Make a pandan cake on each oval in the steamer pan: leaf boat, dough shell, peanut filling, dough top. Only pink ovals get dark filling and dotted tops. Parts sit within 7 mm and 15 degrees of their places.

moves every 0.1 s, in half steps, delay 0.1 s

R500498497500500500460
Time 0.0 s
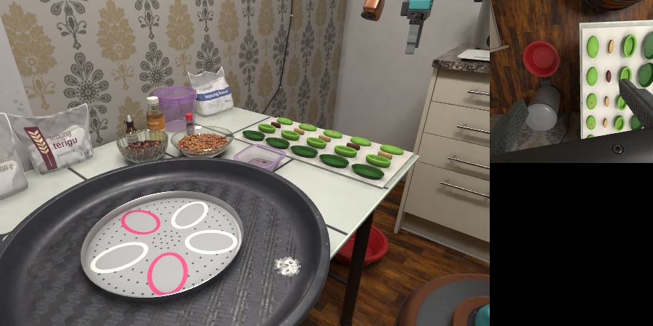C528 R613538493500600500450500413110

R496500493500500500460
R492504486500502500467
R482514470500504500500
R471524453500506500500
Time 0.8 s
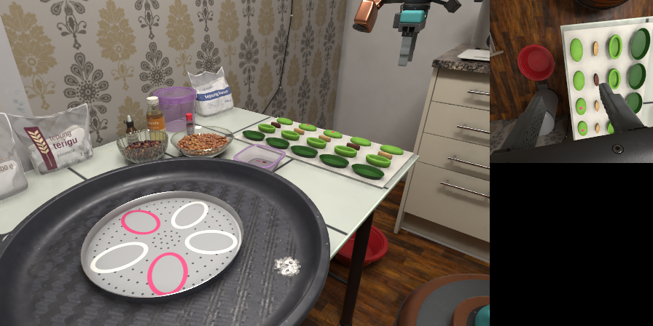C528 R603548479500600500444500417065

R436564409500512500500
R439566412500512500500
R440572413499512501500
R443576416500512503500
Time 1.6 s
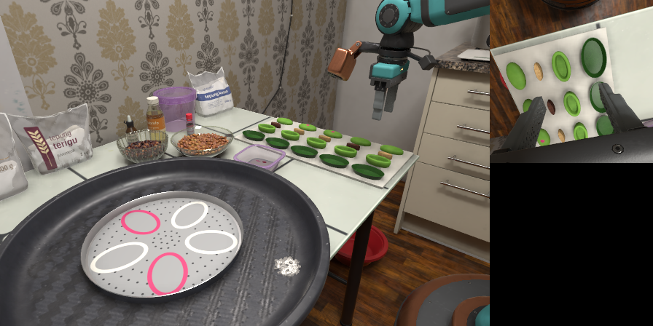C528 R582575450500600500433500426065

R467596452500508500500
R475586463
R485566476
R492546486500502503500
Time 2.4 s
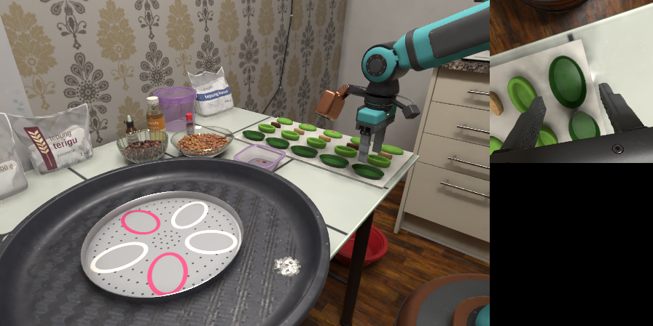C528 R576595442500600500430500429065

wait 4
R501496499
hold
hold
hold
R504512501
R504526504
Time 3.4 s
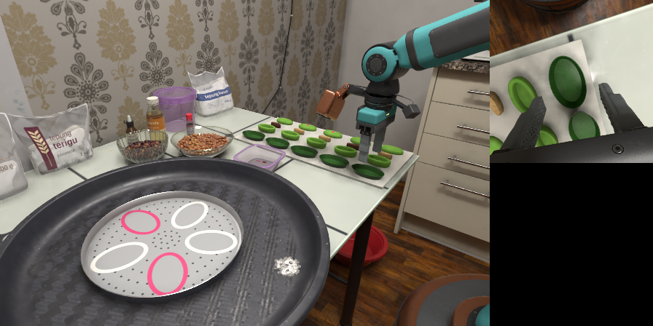C528 R576595442500600500430500429065

R504536504500498500500
R504538504
R504540501
R504540501
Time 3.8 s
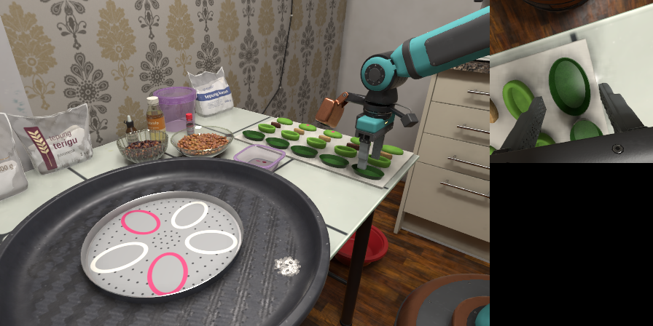C528 R577602443500600500430500428065

R501534501
R503526500500500500492
R501516499
R501510499
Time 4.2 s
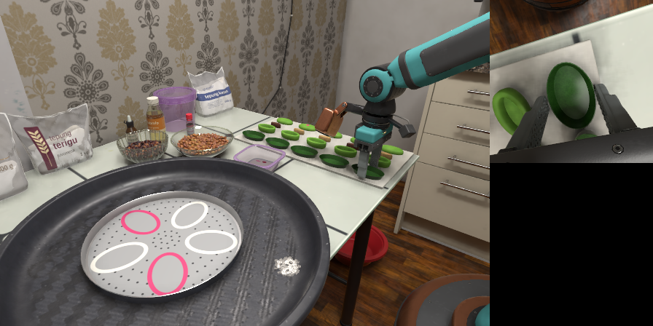C528 R577608443500600500430500428057

hold
hold
hold
R501496499500500500492
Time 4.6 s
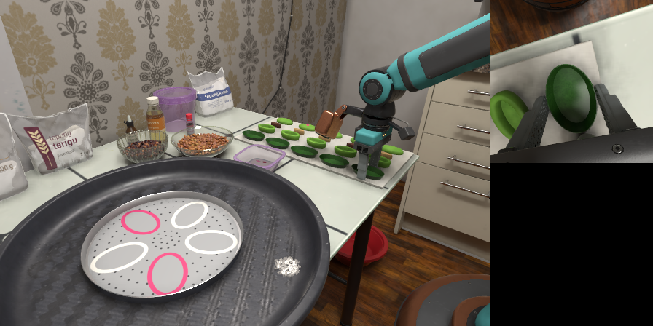C528 R577608443500600500430500428057

hold
hold
hold
R500498500500500500492
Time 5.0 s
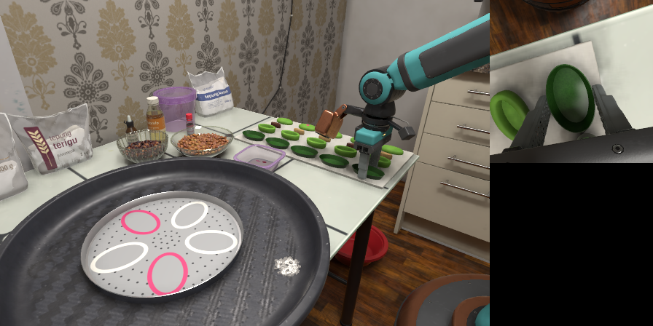C528 R577608443500600500430500428051

hold
hold
hold
hold
hold
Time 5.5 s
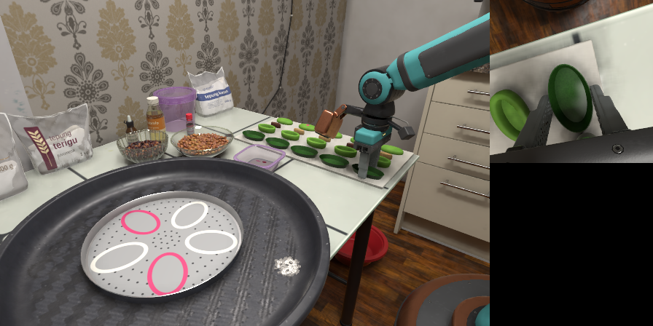C528 R577608444500600500430500428045

R501488499500500500496
R500476497501500501509
R499450496
R492430491501498501500
R469416477500492500500
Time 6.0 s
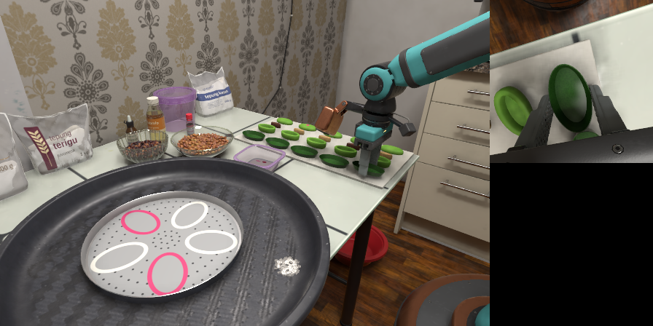C528 R576603443500600500430500428045

R441420460500488500500
R416442443499482499500
R402466434500480500500
R396486428499478501500
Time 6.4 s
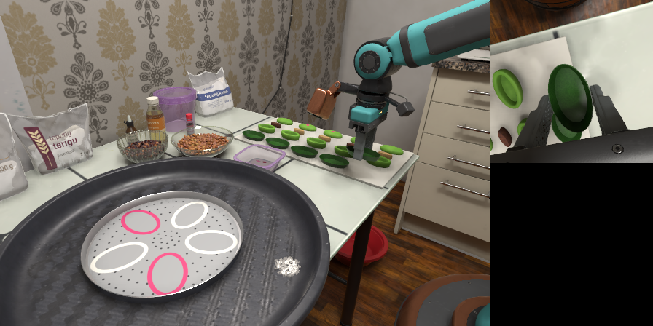C528 R566590436500600501436501423046

R395496427499480501500
R393498425499478501500
R392500427499478501500
R392500427499478501500
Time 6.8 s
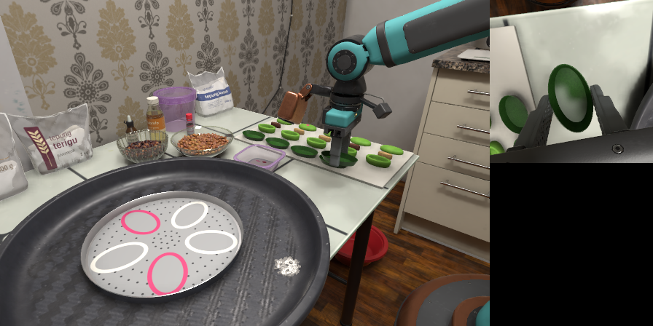C528 R547589424501600501447501415046

R392500427499480501500
R392500427499478501500
R392500427499478501500
R392500427499478501500
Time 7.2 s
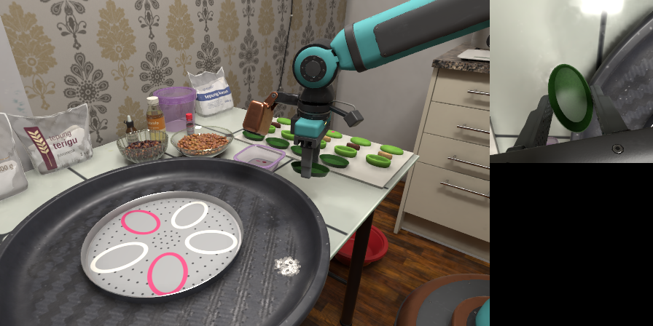C528 R528589411500600501459501409046

R393500425499478501500
R392500427499478501500
R392500427499478501500
R393502428499478501500
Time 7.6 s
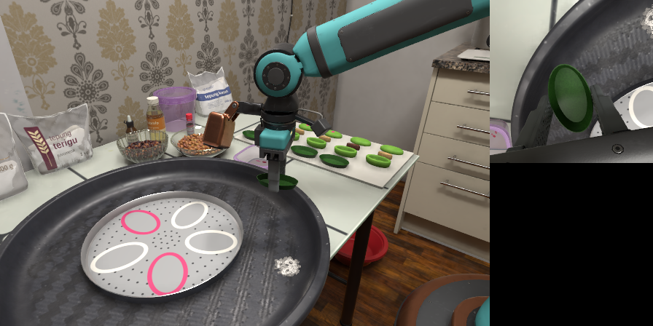C528 R508589398500600501472501404046

R393508428499478501500
R395516430499480501500
R400528433499480501500
R419542445499484501500
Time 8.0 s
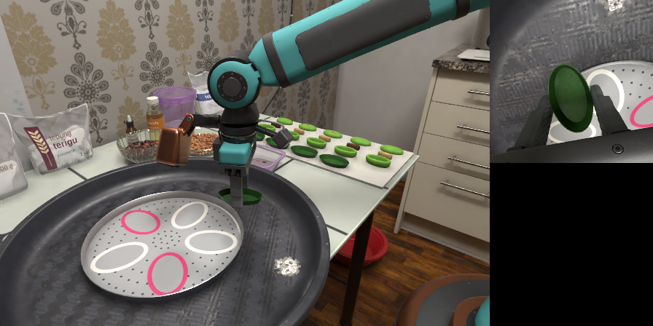C528 R489591386500600501484501401046

R442550461499488501500
R468546478
R486534491
R497518497
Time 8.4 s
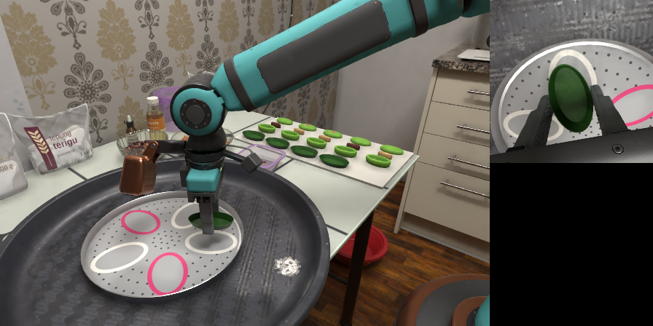C528 R479600379500600500491500400046

hold
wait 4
R501496501
R503496503
hold
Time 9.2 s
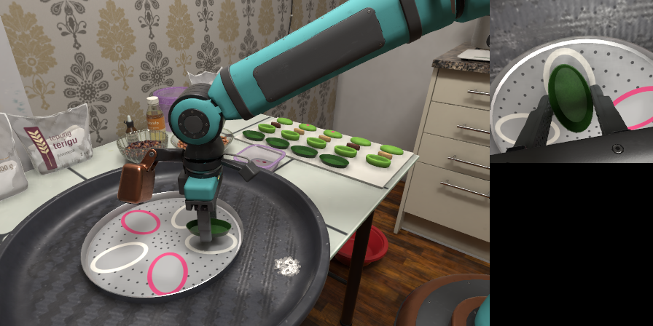C528 R479601379500600500491500400046

hold
hold
R503510500500498500500
R503520500500496500500
R506530500
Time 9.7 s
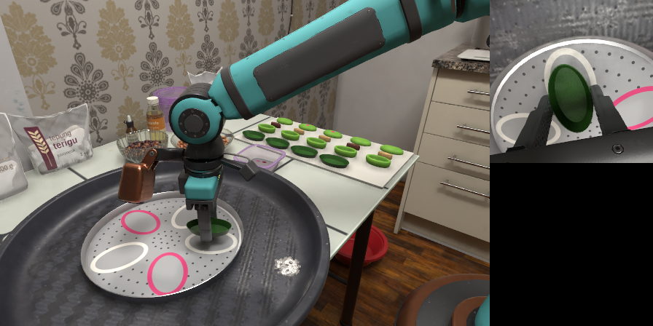C528 R479602379500600500492500400046

R506528500500496500500
R504522501
R501512501
R501504501
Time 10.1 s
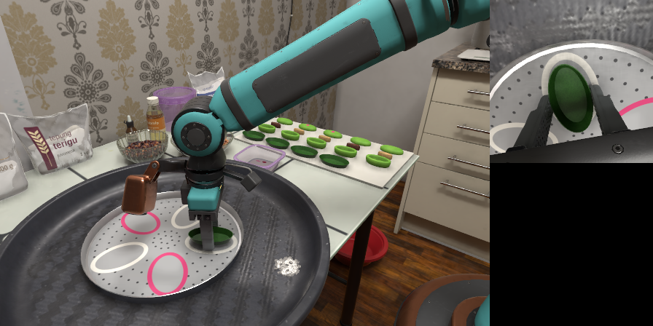C528 R479607379500600500494500400046

R503500500500500500519
hold
hold
hold
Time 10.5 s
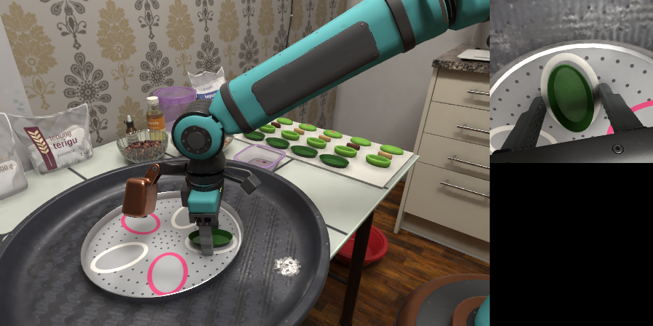C528 R479608379500600500494500400065

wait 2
R501486501
R501472501
R507446504500502500500
R515426513500504500500
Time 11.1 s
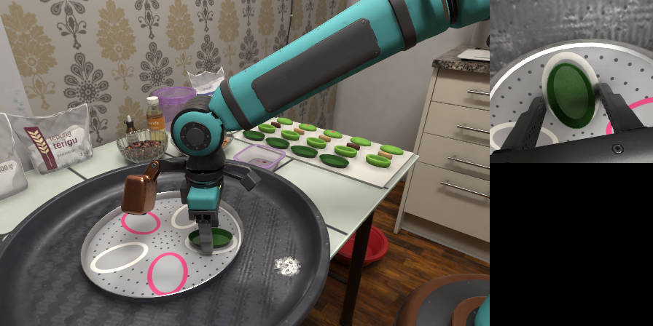C528 R479604379500600500494500400065

R538416536500508500500
R560424561500514500500
R580444581500518500500
R590466591500522500500
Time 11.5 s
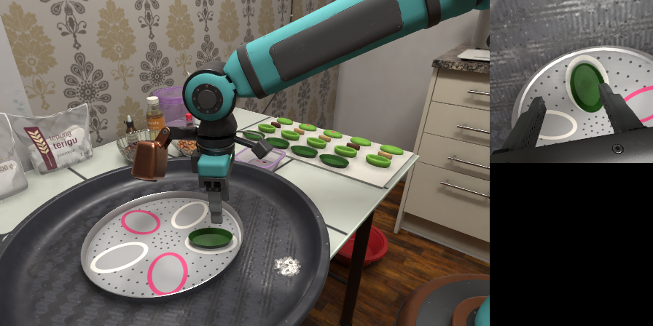C528 R488591388500600500487500401065

R594484596500522500500
R595492597501522501500
R597498596501522501500
R597498596501522499500
